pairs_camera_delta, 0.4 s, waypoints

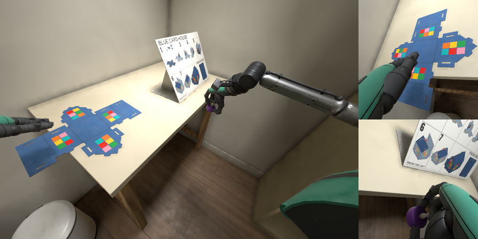R 138 -45 565, -8 74 67, -39 -64 66, 19, tips 17 23 107, 17 69 108, 6 45 62, -10 43 56, -22 42 51. L -365 83 296, -9 80 60, 5 60 -80, 28, tips 56 -104 75, 26 -140 101, 5 -154 101, -18 -145 98, -40 -122 86. Base. Camera 1229, 8 -74 -66

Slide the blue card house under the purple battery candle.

R: position x=-11 y=+2 z=-4 rotation rx=+0.1 ry=-1.0 rz=-0.8 grip=-15 thumb thumb_x=+1 thumb_y=+7 thumb_z=-2 index index_x=+1 index_y=-8 index_z=-3 middle middle_x=+0 middle_y=+0 middle_z=+0 ring ring_x=+0 ring_y=-1 ring_z=+0 little little_x=+1 little_y=-1 little_z=+1 | L: position x=+24 y=+14 z=+44 rotation rx=-0.1 ry=+0.0 rz=+0.0 grip=+1 thumb thumb_x=+0 thumb_y=+0 thumb_z=+0 index index_x=+0 index_y=-3 index_z=-4 middle middle_x=+0 middle_y=-1 middle_z=-1 ring ring_x=+0 ring_y=+0 ring_z=+0 little little_x=+0 little_y=+0 little_z=+0 | base forward=+0 left=+0 turn_left=+0.0
